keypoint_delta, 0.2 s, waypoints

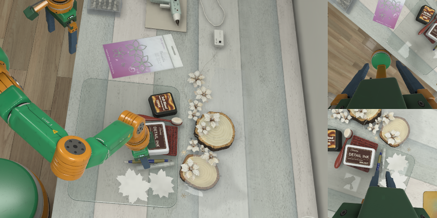R 124 1298 600, 25 97 4, 21 -1 -98, 19. L -123 1139 872, 0 100 0, 68 0 -73, 80. Camera 1358, 12 86 51, 99 -13 0

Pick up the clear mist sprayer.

R500504499 L500500500500500500500500500
